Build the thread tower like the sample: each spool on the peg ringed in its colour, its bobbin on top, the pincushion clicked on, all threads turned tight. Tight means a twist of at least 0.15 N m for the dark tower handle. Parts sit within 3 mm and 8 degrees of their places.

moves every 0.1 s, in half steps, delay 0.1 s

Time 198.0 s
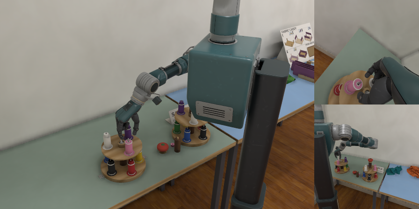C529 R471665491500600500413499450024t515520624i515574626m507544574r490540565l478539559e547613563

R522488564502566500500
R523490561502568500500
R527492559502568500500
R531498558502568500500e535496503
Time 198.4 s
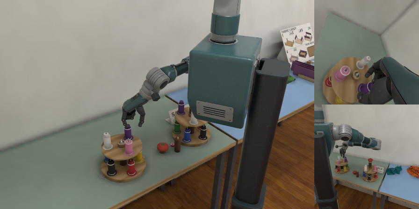C529 R475662504500600500400500495024t515520624i515574626m507544574r490540566l478539559e558612564

R532510554500568498500e528500500
R536524551500570498500e525510494
R540534549502570498500
R543540546502568500500
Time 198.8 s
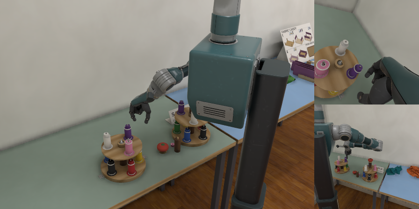C529 R482665516500600499410500543024t515520624i515574626m507544574r490540566l478539559e564613564

R547542542502568500500
R550544539502568498500
R552542537502568498500
R554542535502570498500e514524484
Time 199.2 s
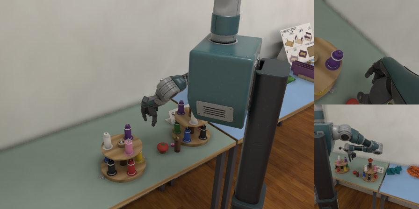C529 R492674525499600499441500580024t515520624i515574626m507544574r490540566l478539559e569618561

R557542530502570498500e514522484
R561542527502568498500e518522483
R564544525502568498500e522520483
R566546523502568498500e524520482
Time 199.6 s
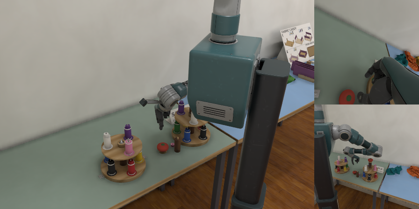C529 R504682532500600500486500599024t515520624i515574626m507544574r490540566l478539559e572623557

R565546519500566500500e528518482
R557546514500556500500e526516484
R540542508502536500500e518512487
R521534503502518498500
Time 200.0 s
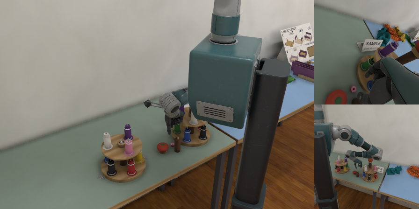C529 R516692536500600500529501596024t515520624i515574626m507544574r490540566l478539559e577627554

R506518499
hold
R500500498500500500500
hold
R502500498t500504500i500495500
